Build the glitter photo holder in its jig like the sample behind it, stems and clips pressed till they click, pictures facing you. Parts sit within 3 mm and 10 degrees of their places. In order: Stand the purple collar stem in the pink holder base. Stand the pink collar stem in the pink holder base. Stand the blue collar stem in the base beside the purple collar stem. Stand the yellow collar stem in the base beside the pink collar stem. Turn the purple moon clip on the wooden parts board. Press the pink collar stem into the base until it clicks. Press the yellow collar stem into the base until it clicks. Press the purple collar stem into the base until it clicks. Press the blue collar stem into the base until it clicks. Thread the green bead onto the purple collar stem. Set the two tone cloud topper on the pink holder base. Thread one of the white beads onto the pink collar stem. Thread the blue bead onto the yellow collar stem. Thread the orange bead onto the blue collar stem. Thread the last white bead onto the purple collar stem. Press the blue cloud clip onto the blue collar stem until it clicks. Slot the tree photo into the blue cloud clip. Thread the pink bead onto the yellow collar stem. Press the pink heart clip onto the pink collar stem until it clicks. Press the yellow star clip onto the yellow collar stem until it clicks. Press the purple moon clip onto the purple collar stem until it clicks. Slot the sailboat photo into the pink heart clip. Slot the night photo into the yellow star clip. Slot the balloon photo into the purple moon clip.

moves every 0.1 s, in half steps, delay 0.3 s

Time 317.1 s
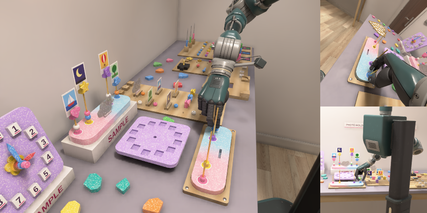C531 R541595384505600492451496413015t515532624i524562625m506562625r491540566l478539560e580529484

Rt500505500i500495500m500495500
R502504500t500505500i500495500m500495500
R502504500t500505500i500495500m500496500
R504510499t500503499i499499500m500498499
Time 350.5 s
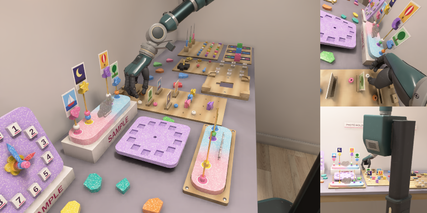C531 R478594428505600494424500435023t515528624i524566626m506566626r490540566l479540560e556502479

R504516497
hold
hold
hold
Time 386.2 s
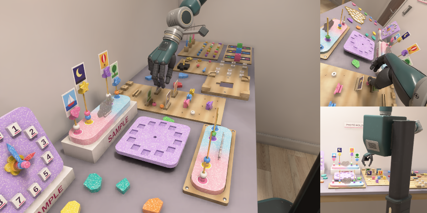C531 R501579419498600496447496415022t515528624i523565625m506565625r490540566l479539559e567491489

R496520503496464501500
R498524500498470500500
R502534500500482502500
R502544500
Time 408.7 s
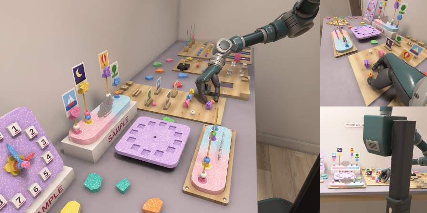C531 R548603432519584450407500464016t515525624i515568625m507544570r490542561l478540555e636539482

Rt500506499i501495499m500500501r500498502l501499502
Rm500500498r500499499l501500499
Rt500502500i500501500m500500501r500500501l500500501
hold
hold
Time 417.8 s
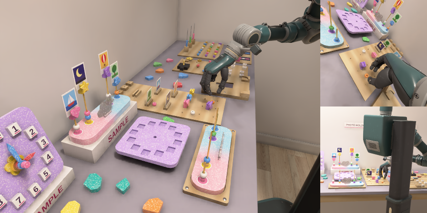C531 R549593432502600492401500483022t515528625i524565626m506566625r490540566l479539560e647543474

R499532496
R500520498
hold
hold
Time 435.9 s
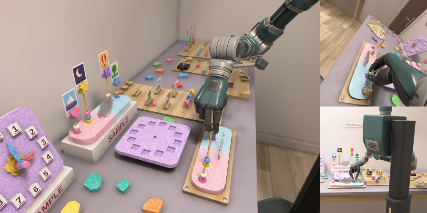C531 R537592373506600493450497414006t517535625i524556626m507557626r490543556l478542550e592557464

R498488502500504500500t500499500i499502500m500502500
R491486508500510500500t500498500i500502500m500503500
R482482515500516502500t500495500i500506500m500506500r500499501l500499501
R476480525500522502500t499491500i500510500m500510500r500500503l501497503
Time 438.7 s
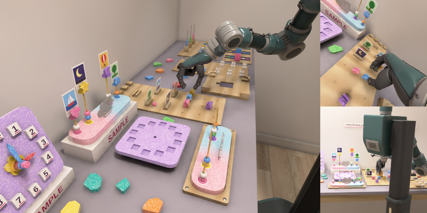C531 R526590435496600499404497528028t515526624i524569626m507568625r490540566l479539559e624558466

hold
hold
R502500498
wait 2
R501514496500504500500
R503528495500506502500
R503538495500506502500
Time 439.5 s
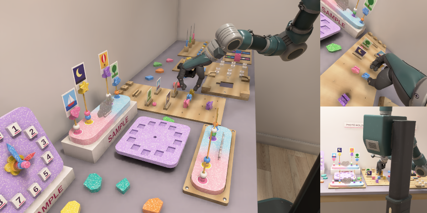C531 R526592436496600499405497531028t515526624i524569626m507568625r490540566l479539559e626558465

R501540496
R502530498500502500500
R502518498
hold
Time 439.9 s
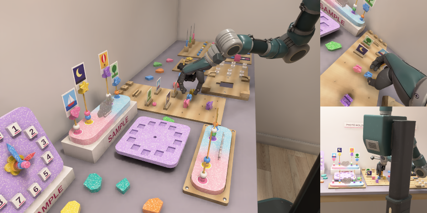C531 R527597436496600500406496534028t515526624i524569626m507568625r490540566l479539559e628559462

hold
hold
Rt500504500i499493499m500495500
Rt500509500
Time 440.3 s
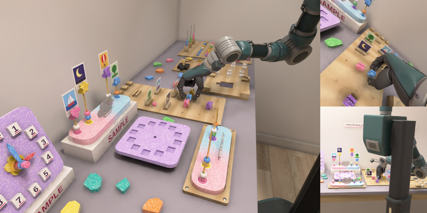C531 R527601435496600500406496535028t515526624i524569626m507568625r490540566l479539559e628560460

Rt500506501i500494500m500495500
Rt500503500i500495500m500495500
Rt500503499i500498499m500498499
Rt501515495i499494498m499493497r500500498l500500498
Rt503527489i498489495m499489494r500500497
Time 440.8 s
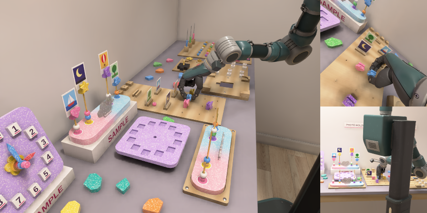C531 R527601435496600500406496535017t515532624i524563625m507564625r490540566l479539559e628560460

Rt503529487i498487495m499487494l501500497
Ri497485495m499486494r500500497
Rr500500497l501501498
Rr500500497l500500498
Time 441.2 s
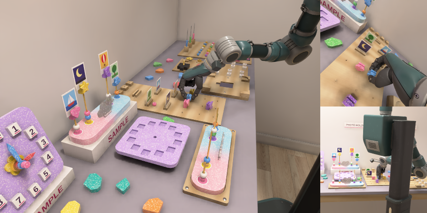C531 R527601435496600500406496535013t515534624i524561625m506562625r490540564l479539558e628560460

Ri498484494r500500497l500500498
hold
R500496500t503527489r500501497l500501498
R500488500
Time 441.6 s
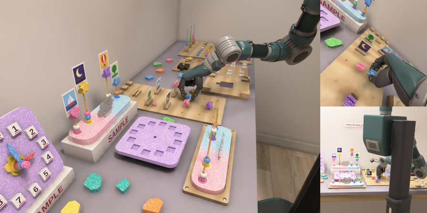C531 R527601435496600500406496535012t515535623i523562625m506562625r490540561l479540555e628560460

R502476500
R502462498t503527488r499501499l500501498
R505452485
R511442461e481506497
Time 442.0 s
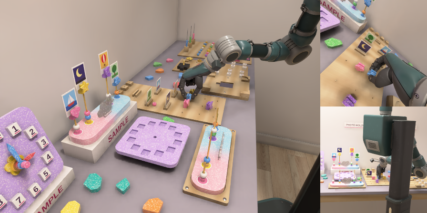C531 R527600435496600499406496535012t515534624i523561625m506561625r491541557l479540553e628560461

R519444434t503526489i498485494m500487494r500501499e478516481
R527452412e477526461
R531462397e476532443
R532470391e476532433
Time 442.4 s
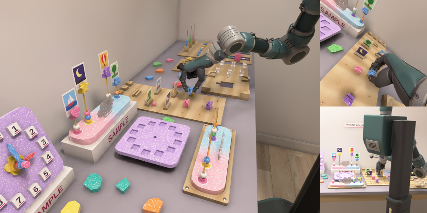C531 R528591432496600500406496535012t515534624i523561625m506561625r490542557l478541551e626561461

R532478391500500500500e479530429
R532484393e483528426
R530488403e486522431
R524492419500500500500e490516441
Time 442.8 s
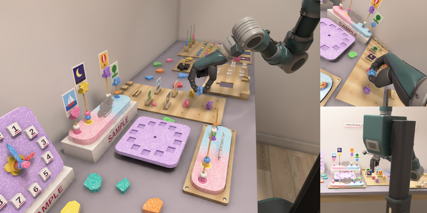C531 R533582412495600500406496535012t515534624i523561625m507561625r490542556l478541551e621567450

R520498438e494510454
R516502453e498506468
R512504465e500504478
R508506476
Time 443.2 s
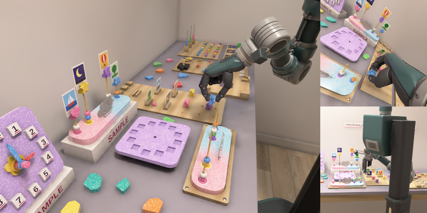C531 R539579392495600500406495535012t515534624i523561625m507561625r490542556l478541551e618571435

R506504487
R503502493
hold
hold
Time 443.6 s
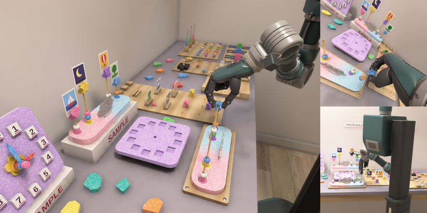C531 R541580384495600500406495535012t515534624i523561625m507561625r490542556l478541551e618572430

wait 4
R504504499
R504508499
R504510497
R502508498
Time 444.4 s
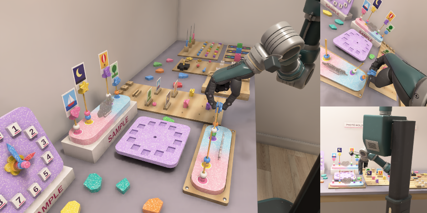C531 R542580384495600500406496534012t515534624i523561625m507561625r490542556l478541551e618572429

R502506498
R502504500
R502506500
R502506498
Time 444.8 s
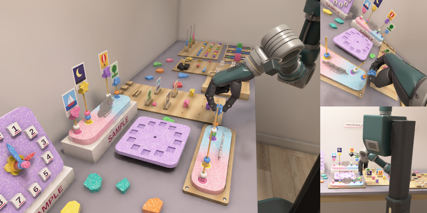C531 R542582384495600500406496534012t515534624i523561625m507561625r490542556l478541551e619572430

R502504498
hold
hold
R502504500
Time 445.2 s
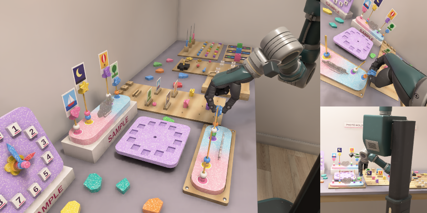C531 R542583384495600500406496534012t515534624i523561625m507561625r490542556l478541551e619572430

R502508500
R502512498
R502512498
R502516498500500500500
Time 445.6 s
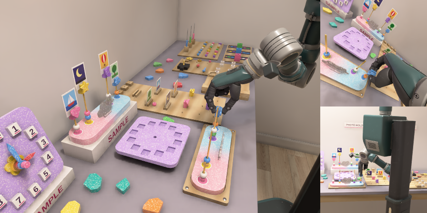C531 R542584384495600500406496534012t515534624i523561625m507561625r490542556l478541551e620572431

R502522498500500500500
R502526498t503528488i498485494r500501500e501498518
R502530498t504530486m499486493e492498524
R500530500t504532485i498484494m498485493e490498526
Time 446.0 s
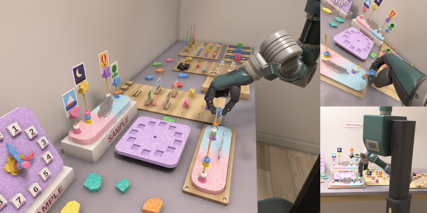C531 R542585384494600499406495535012t515534624i523561625m507561624r490542556l478541551e620572431

R500530500i497484494e492496522
Rt504533484m499485494e497496517
hold
R502528500
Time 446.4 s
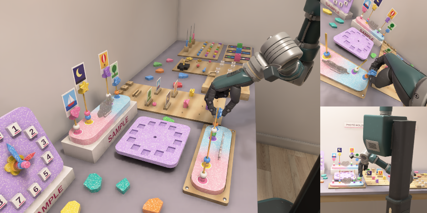C531 R542586384493600499406494535011t515534623i524560624m506561623r490543556l478541551e618572434

hold
R502526500
R502518500
R502510500
R500504500
R502498500
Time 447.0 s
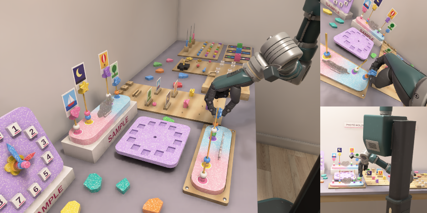C531 R542586384493600499406494535011t515534623i523560624m507561623r490543556l478541551e617571435

R502498498
hold
Rt504532485
hold
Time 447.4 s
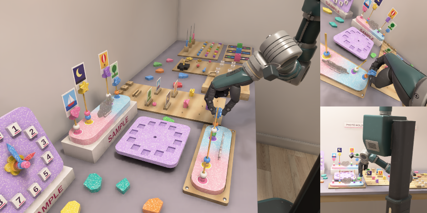C531 R542585384495600499406495534012t515534623i523561625m507561625r490543556l478541551e617572435

Rt503528488i498486495m498486494
R502498500t502520493i499490497m498490496
R502496500t502514496i499493498m499493497
R502494500t501510498i499495499m500495498
R502492498t501508498i499496499m500496498
R502492498t500506498i500497499m500497498
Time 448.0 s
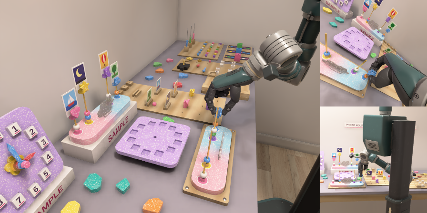C531 R542585384495600500406495534012t515534623i523561625m506561625r490543556l478541551e617572434

Rt500504499i500498499m500498499r500499501l500500501
R502496500t500503499i500499499r500499502l500499502
Rm500498499r500499503l501499503
Rt500502500i500499500m500499500r500499503l501499503
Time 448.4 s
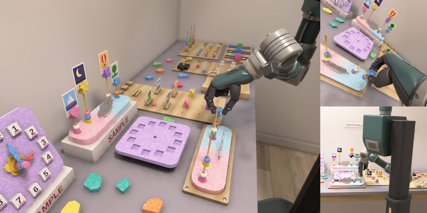C531 R542584384495600500406495534014t515532624i523561625m506562625r490543556l478541551e616572434

Rr500499503l501499503
Ri500499500r500499503
Rt500502499l500500502
Rr500500502
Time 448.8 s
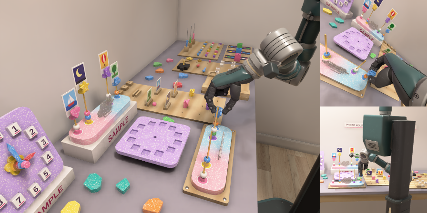C531 R542584384495600500406495534015t515531624i524562625m506562625r490542559l479540553e616572434

Rl500500501
Rt500501500
R502496498i500499500m500499500
Rt500499500i500501500m500501500r500500499l500500499
R502494498t500499500i500502500m500502500
R502492500t500498500i500503500m500503500
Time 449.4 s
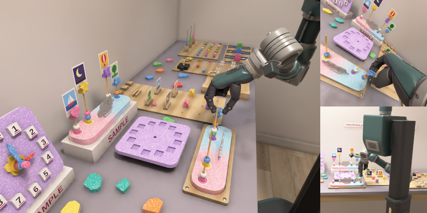C531 R542584384495600500406495534016t515531624i524562625m506562626r490541563l479540557e616572434

R502492500l500500501
R502488500r500500502l500500502
R504474497
R498460502l500500502
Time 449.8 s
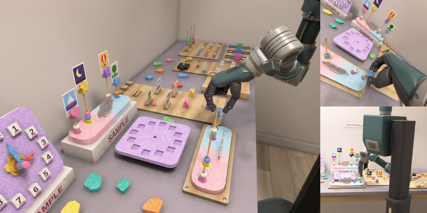C531 R542582384495600500406495534020t515529625i524564625m506565626r490541562l478540556e616572434

R477468518r500500502
R452482539l501500501e463496521
R436498554e462492535
R428504561r500499501l501500501
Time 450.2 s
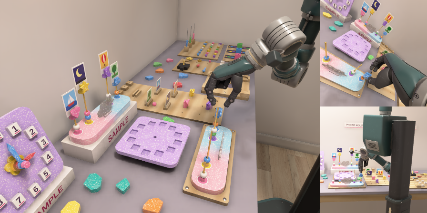C531 R541576384494600499406495534022t515528625i524565626m506565626r490541564l478539558e614572432

R424508562500498502500
R426508562
R426510562
R426510564
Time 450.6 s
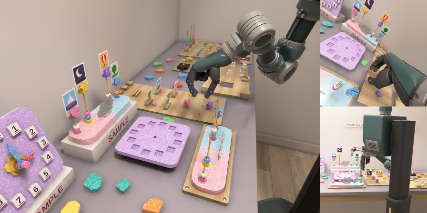C531 R529576394495600500406496534022t515528625i524565626m506565626r490541566l479539559e606571437

R426512564502500502500e468482536
R426514562
R428516561
R431516559501500504500
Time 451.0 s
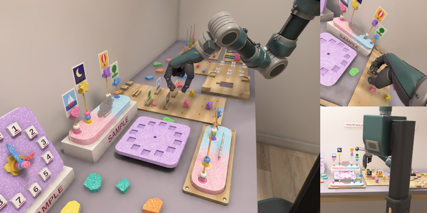C531 R511579410495600500406495533022t515528625i524565626m506565626r490540566l479539560e600568444

R442512549501498504500
R454512541
R466510528
R477510520
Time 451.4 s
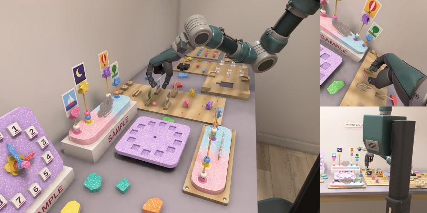C531 R495583423494600500406494533022t515528625i524565626m506565626r490540566l479539560e592565449

R486508513
R491506508
R496504503
hold
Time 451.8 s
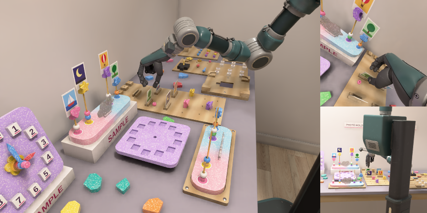C531 R488585428494600500406494532022t515528625i524565626m506565626r490540566l479539560e589563451

hold
hold
hold
hold
hold
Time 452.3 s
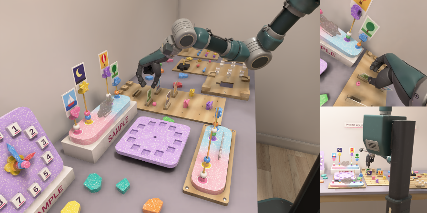C531 R487586429493600501406493532022t515528625i524565626m506565626r490540566l479539560e588562451

R502508498
R504518497
R504528497
R502528498
R502520498
R502512498
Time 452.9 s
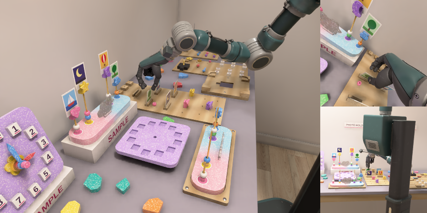C531 R487589429493600501406493533022t515528625i524565626m506565626r490540566l479539560e589563451

hold
hold
hold
hold
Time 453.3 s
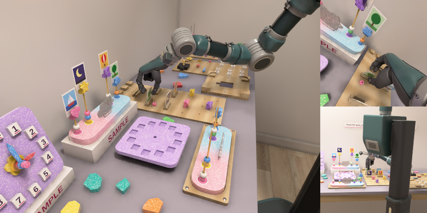C531 R487593429493600501406494532022t515528625i524565626m506565626r490540566l479539560e590563450

Rt500504500i500497500m500496500
Rt500506500i500494500m500494500
Rm500494500
Rt500505500i500494500m500494500
Rt500505500i500494500m500494500
Rt500505500i500494500m500494500
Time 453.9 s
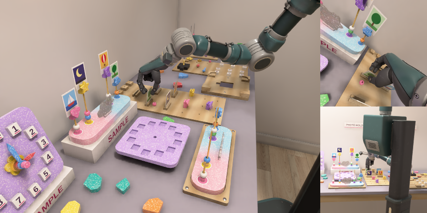C531 R487593429493600501406494532013t515533625i524561626m506561626r490540566l479539560e590563450

Rt500505500i500494500m500494500
Rt500505499m500496499
Ri499497499
Rt501508497i498496498m499496497r500500498l500500498
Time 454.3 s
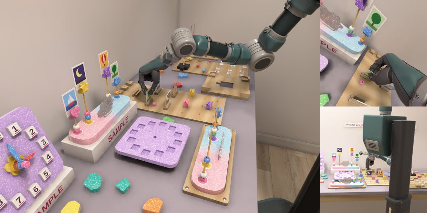C531 R487593429493600501406493532002t515538625i524555626m506554626r490540566l479539560e590563450

Rt501509497r500500497
Rt501510497i499495498m499495498l500500497
Rm500495498r500500497
R504498499r500500497l501500498
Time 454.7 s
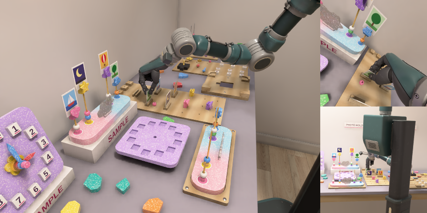C531 R487593429493600501406493532000t515540624i523552626m506552625r490540565l479539559e590563450

R504490499r500500497l501501498
R502480500
R502464500r500500497l500500498
R506450497
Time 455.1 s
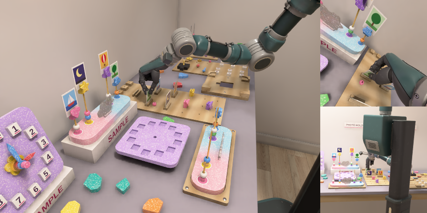C531 R487593429493600501406494533000t515540625i524552626m506552626r491540561l479540556e590563450

R519442482r499501497l500500498e491494508
R539444467e501500504
R558450451
R571458441r500501499l500501499
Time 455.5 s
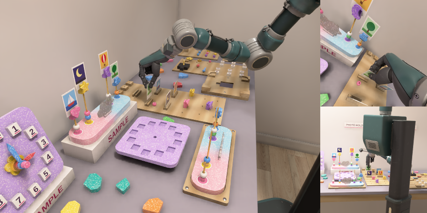C531 R487585429493600501406493533000t515540625i524552626m507552626r491540558l479540553e589563451

R578466436
R580472433500502500500
R580474433500502502500r500502499l500501499
R582478433
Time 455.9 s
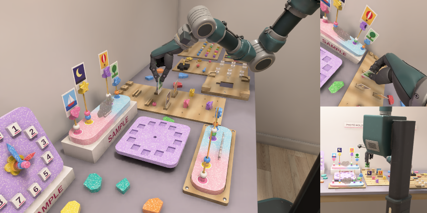C531 R500575419493600501406493533000t515540625i524552626m507552626r490541557l478541552e590564450

R582480433
R582482433e519512468
R582486433500500500500e517512469
R578488436e527516455
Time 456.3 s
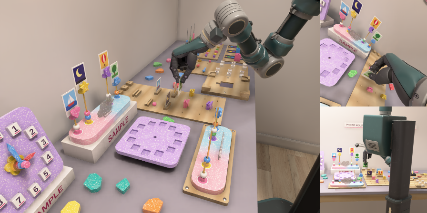C531 R516569405491600501406492533000t515540625i524552626m507552626r490543556l478542551e596568444

R565492444e528514452
R553494454e524510461
R541498466e525508467
R532500474500502500500e524506473
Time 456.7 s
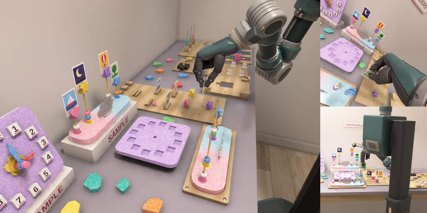C531 R532566392491600501406491534000t515540625i524552626m507552626r490543556l478542551e601571436

R521502482
R514504487
R509504494
hold
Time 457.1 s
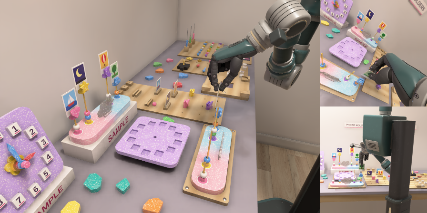C531 R540566385491600501406491534000t515540625i524552626m507552626r490543556l478542551e606572428

hold
hold
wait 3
R501510496
R501518494502500500500
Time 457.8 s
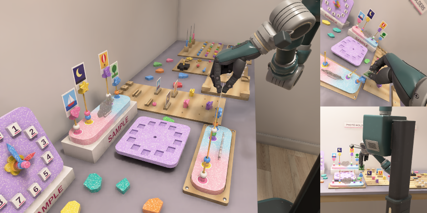C531 R541566384491600501406491534000t515540625i524552626m507552626r490543556l478542551e607572428

R501516496
R502510498
R504506499
R504506499
R502508498
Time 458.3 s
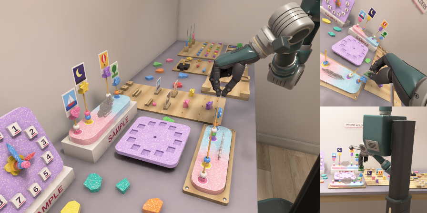C531 R541569384491600502406491534000t515540625i524552626m507552626r490543556l478542551e609573428

R502510498
R502512498
R502512500
R502508500
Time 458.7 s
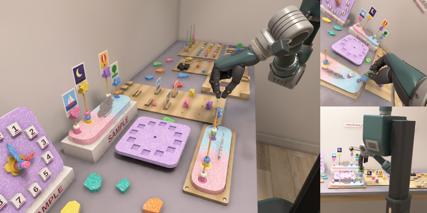C531 R541571384491600502406491534000t515540625i524552626m507552626r490543556l478542551e610572429

hold
hold
Rt501505499i500498500m500497499
Rt500499500i500499500m500499500
